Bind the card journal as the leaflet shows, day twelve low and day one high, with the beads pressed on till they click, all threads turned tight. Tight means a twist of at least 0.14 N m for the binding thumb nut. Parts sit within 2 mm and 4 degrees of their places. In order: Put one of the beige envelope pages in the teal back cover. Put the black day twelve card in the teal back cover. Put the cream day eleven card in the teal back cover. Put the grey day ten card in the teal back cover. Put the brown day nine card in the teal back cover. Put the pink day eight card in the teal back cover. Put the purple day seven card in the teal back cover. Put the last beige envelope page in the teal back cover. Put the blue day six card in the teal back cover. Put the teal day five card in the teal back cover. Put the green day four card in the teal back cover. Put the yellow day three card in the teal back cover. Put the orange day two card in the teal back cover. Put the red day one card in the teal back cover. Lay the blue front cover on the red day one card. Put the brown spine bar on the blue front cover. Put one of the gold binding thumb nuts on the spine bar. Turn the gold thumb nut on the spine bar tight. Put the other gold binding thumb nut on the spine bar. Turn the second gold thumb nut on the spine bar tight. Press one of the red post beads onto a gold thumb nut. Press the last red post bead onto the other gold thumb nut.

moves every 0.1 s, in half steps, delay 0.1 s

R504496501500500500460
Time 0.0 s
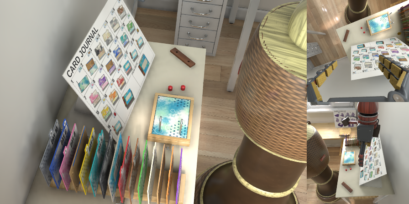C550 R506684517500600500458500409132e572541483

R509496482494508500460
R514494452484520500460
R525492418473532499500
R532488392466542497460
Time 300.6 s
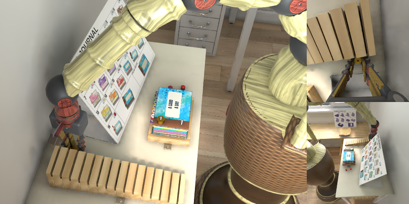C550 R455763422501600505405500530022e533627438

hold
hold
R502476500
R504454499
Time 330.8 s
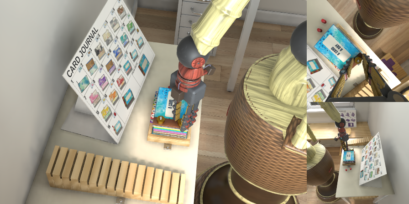C550 R534744438501600501580500440031e587587451

R502498499498386500500
R504496501498384500500
R502496500500384500500
R502496500500386500500
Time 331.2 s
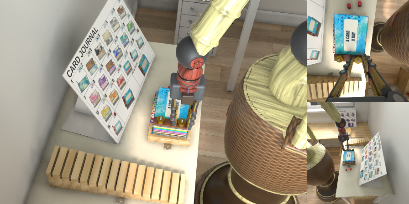C550 R534744437501600500598499520031e587587451

R502498499500386500500
R502498500500386500500
R504498501500394500468
R504496501500432500500
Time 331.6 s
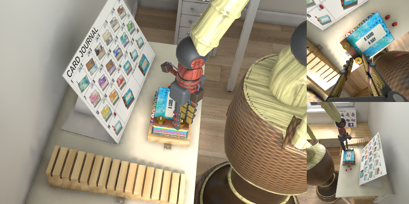C550 R534745437501600501552499585031e587587450

hold
R502496500500496500500
hold
hold
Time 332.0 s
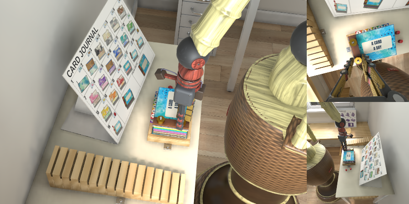C550 R534744437501600501534499594023e587587450

hold
hold
hold
hold
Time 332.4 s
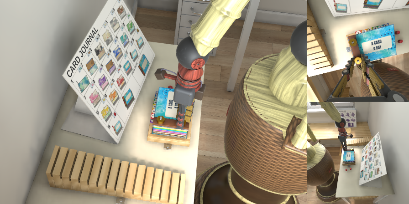C550 R534745437501600501534499594021e587587450

R502498500500550502500
R502498500500598502500
R501498502500622502500
R501498502500624502500
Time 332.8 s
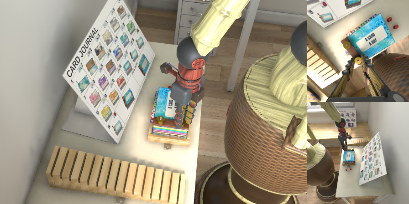C550 R534745437500600501579499561021e587587450

R501498502500624502500
R501498502500622502500
R501498502500624500500
R501498502500624500500
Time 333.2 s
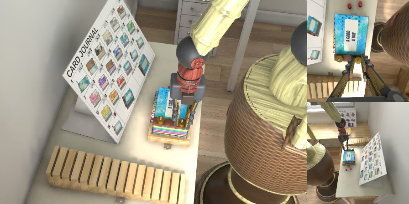C550 R534745437501600500597499477021e587587451

R504498501500624502500
R504498501501624502500
R504498501502624500500
R504498501500622500500
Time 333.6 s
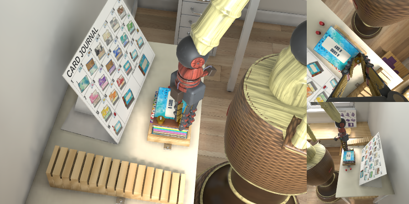C550 R534745437501600501543500410021e587587451

R504498501500622502500
R504498501500624502500
R504498501500624500500
R504498501500624500500
